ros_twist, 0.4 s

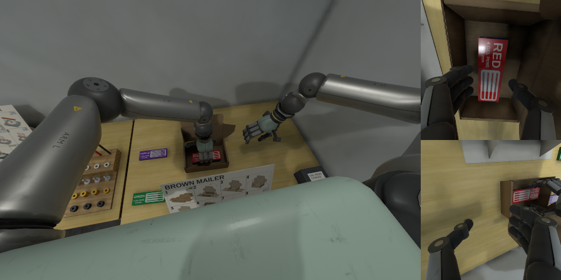R 438 -298 963, 2 38 -93, 6 92 38, 66, tips 0 -43 145, 23 42 147, 0 42 147, -23 42 147. L 458 -60 863, 0 0 -100, 100 -7 0, 65, tips 0 42 145, 23 -40 146, 0 -40 146, -23 -40 146. Base. Head -12 58. Camera 123 -17 1537, 52 -11 -85, -21 -98 0

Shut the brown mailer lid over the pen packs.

right_twist: {linear: {x: 0.000, y: 0.000, z: 0.000}, angular: {x: 0.00, y: 0.00, z: 0.00}}
right_gripper: {position: 0.066}
right_thumb: {thumb_x: 0.000, thumb_y: 0.000, thumb_z: 0.000}
right_index: {index_x: 0.000, index_y: 0.000, index_z: 0.000}
right_middle: {middle_x: 0.000, middle_y: 0.000, middle_z: 0.000}
right_ring: {ring_x: 0.000, ring_y: 0.000, ring_z: 0.000}
left_twist: {linear: {x: -0.076, y: 0.005, z: 0.190}, angular: {x: 0.00, y: 0.00, z: 0.00}}
left_gripper: {position: 0.066}
left_thumb: {thumb_x: 0.000, thumb_y: 0.000, thumb_z: 0.000}
left_index: {index_x: 0.000, index_y: 0.000, index_z: 0.000}
left_middle: {middle_x: 0.000, middle_y: 0.000, middle_z: 0.000}
left_ring: {ring_x: 0.000, ring_y: 0.000, ring_z: 0.000}
cmd_vel: {linear: {x: 0.000, y: 0.000}, angular: {z: 0.000}}
head: {pan: 0.00, tilt: 0.00}
